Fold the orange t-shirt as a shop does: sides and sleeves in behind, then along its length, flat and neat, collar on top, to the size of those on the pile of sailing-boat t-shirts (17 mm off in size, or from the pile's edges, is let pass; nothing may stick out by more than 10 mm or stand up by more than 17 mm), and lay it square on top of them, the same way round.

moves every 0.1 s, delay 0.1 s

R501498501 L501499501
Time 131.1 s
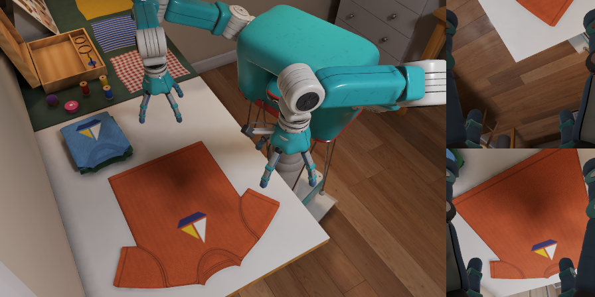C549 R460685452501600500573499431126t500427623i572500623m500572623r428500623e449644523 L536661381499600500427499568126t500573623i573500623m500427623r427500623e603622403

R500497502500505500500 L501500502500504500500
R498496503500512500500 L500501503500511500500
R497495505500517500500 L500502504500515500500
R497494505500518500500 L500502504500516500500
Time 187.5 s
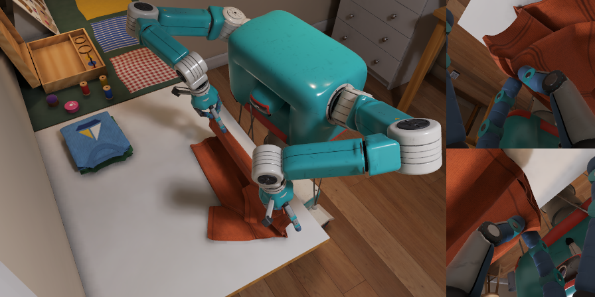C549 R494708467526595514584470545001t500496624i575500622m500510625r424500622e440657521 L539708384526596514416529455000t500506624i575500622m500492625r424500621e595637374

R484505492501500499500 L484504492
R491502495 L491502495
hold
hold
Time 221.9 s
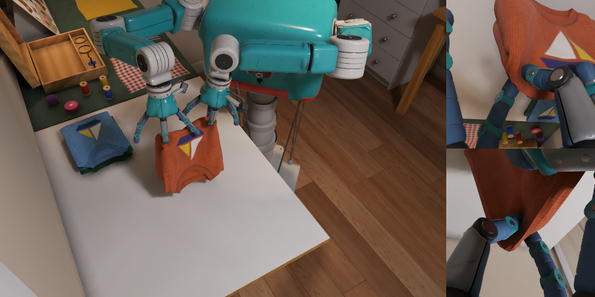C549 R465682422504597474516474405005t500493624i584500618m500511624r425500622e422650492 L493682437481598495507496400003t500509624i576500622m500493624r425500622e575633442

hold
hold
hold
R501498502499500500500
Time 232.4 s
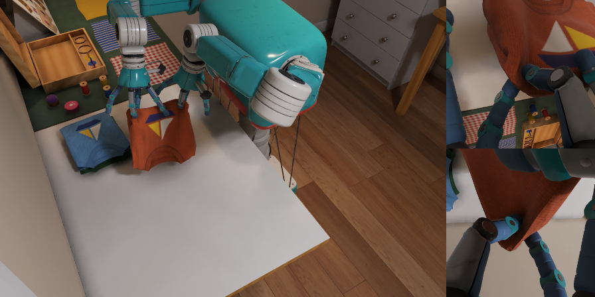C549 R444679441497591460495460409004t500493624i584500618m500511624r425500622e427649530 L474679451472596498476491403003t500509624i576500622m500493624r425500622e530622394

R514498496500497500500 L513498499500498501500 B502456512
R511498497 L510498500500498500500 B502456507
R503499501e500497501 L502499501500499500500
R498499503 L498500502
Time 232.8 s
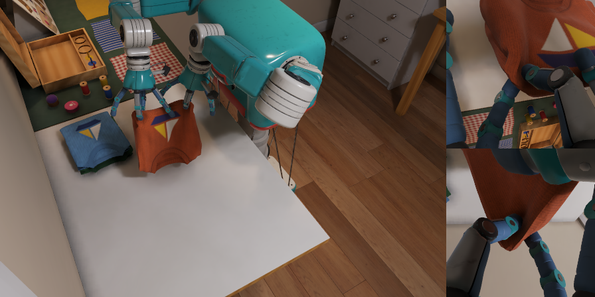C549 R448679439498591460498460409004t500493624i584500618m500511624r425500622e427649527 L477679450472596497479491403003t500509624i575500622m500493624r425500622e532621392

R501498503 L501499502500501500500
R498498505499502500500 L500498503500502500500
R493499505 L495499503500502500500
R495499503 L496499502
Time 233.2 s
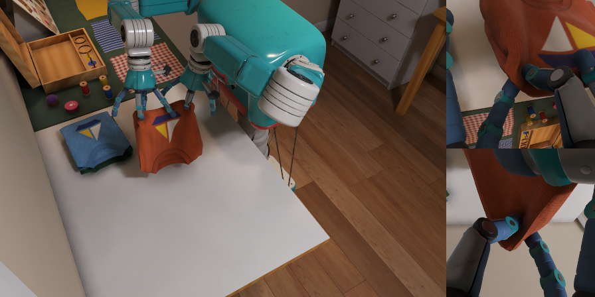C549 R447679439498591459498459409004t500493624i584500618m500511624r425500622e426648527 L477679450472596497479491403003t500509624i575500622m500493624r425500622e533621393

R502498501 L502498501
R505498499 L504498500
L502499499
R501499498 L501499499500499500500
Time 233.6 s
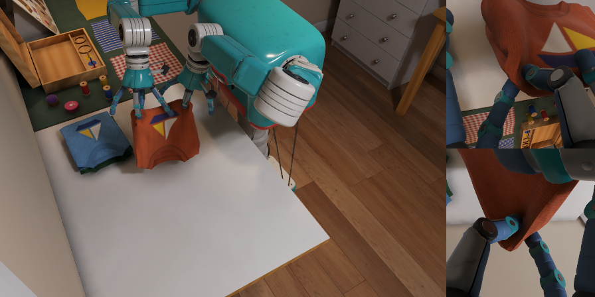C549 R447679440498591459497459409004t500493624i584500618m500511624r425500622e426649528 L476679450472596497478491403003t500509624i575500622m500493624r425500622e531621393

R501499500 L501499500500500500500 B500500500
R501498502
hold
L500498501
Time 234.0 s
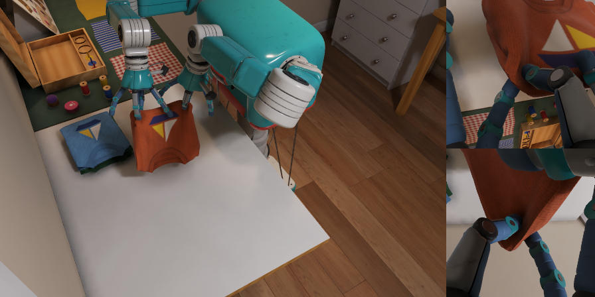C549 R447679439498591459497459409004t500493624i584500618m500511624r425500622e425649528 L476680450472596497478491403003t500509624i575500622m500493624r425500622e532622392

hold
hold
R500499501
hold
